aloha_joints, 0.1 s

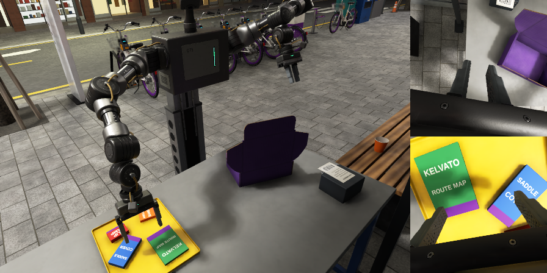R joints 87 52 -123 58 -43 12 -73, 613 -582 72, 27 -1 -96, -3 -100 0, 106. L joints 130 45 -113 135 -72 -4 -6, 491 273 356, 47 -4 -88, -8 -100 0, 25. Torso joints 774. Base. Camera 1233 -705 747, -73 46 -50, 56 82 -7
[2.260, 0.777, -1.970, 2.354, -1.249, -0.072, -0.107, 0.23, 1.526, 0.899, -2.152, 1.008, -0.743, 0.214, -1.275, 0.96, 0.774, 0.000, 0.000, 0.000]

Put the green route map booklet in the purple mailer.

[2.261, 0.773, -1.970, 2.354, -1.250, -0.072, -0.102, 0.23, 1.526, 0.903, -2.151, 1.010, -0.741, 0.213, -1.277, 0.96, 0.774, 0.000, 0.000, 0.058]
